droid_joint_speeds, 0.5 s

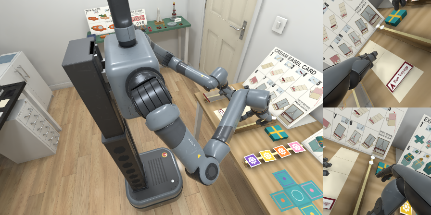R joints 18 35 -28 110 27 -84 58, 562 -179 117, -17 23 -96, 95 -23 -22, 96, tips 16 -12 122, 29 106 123, 6 107 124, -13 40 66. L joints 37 30 -61 101 23 -81 56, 532 28 59, -19 13 -97, -96 19 21, 29, tips 58 -103 74, 33 -143 96, 6 -155 100, -22 -144 97. Torso joints 716. Base. Camera 38 -568 778, 13 68 -72, 96 -26 -8

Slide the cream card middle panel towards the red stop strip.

[0.00, 0.00, 0.00, 0.00, 0.00, 0.00, 0.00, 0.00, 0.000, 0.000, 0.000, 0.000, 0.000, 0.000, 0.000, 0.000, 0.000, 0.000, 0.000, 0.000, 0.07, -0.34, -0.05, -0.33, -0.14, -0.12, 0.33, 0.70, 0.000, 0.000, 0.000, 0.000, 0.000, 0.000, 0.000, 0.000, 0.000, 0.000, 0.000, 0.000, 0.000, 0.000, 0.000, 0.000]
